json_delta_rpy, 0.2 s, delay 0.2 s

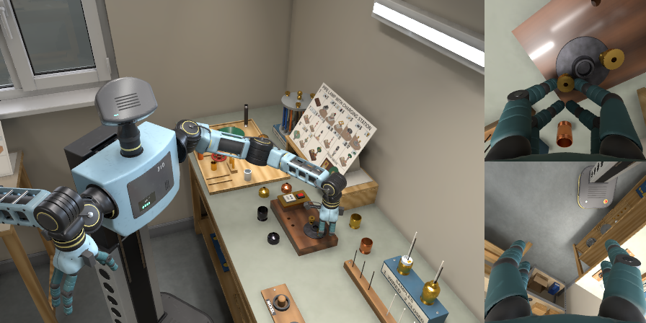R 271 -389 424, 0 0 -100, 0 100 0, 112, tips 19 -66 131, 19 66 131, -19 66 131, -19 -66 131. L 580 372 72, 0 0 -100, -34 94 0, 19, tips 19 18 131, 19 -17 131, -19 -8 128, -19 9 128. Base. Camera 854 -699 1175, -41 69 -59, 86 51 0

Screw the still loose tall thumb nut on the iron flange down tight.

{"left": {"position": {"x": -2.7, "y": -7.1, "z": 0.1}, "rotation": {"roll": 0.0, "pitch": 0.0, "yaw": -22.3}, "grip": 0.03, "thumb": {"thumb_x": 0.1, "thumb_y": -1.5, "thumb_z": -0.5}, "index": {"index_x": 0.0, "index_y": 1.4, "index_z": -0.2}}}
